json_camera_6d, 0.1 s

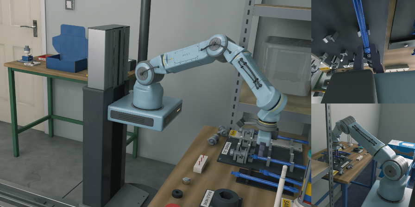R 384 173 1221, -8 94 32, -35 28 -90, 15. Base. Camera 566, 7 -95 -31
{"arm": {"position": [0.384, 0.173, 1.221], "rotation": [0.934, 0.184, -0.306, -0.348, 0.278, -0.896], "gripper": 0.015}, "base": [0.000, 0.000, 0.000]}

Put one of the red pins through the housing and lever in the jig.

{"arm": {"position": [0.360, 0.154, 1.213], "rotation": [0.934, 0.185, -0.305, -0.348, 0.279, -0.895], "gripper": 0.013}, "base": [0.000, 0.000, 0.000]}
